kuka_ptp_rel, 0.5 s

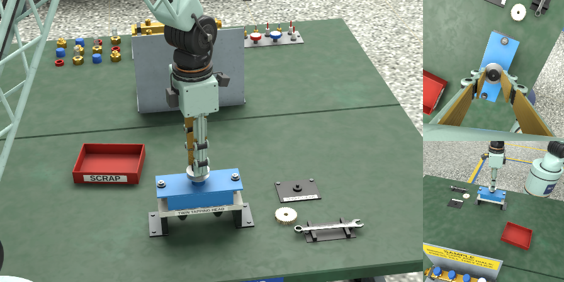R joints 84 29 121 0 30 32, 98 -626 189, 0 0 -100, -90 43 0, 39. Torso joints 156. Base. Camera -879 233 1137, 60 -56 -57, -69 -72 -3

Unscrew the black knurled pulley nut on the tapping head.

PTP_REL {A1 0.02, A2 -0.02, A3 -0.01, A4 0.00, A5 -0.05, A6 43.94}
GRIP(39.5)
